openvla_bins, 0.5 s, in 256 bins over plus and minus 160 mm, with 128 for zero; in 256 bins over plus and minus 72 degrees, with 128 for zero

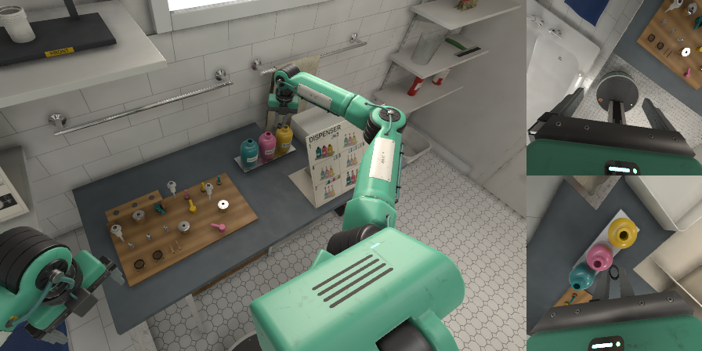R 67 -208 1150, -8 64 77, 99 10 2, 18. L -316 240 528, -8 63 77, 54 -63 56, 110. Base. Camera 957, 8 -63 -78

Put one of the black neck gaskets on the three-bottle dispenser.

155 116 172 128 121 121 40 128 128 128 128 128 128 255 128 128 128
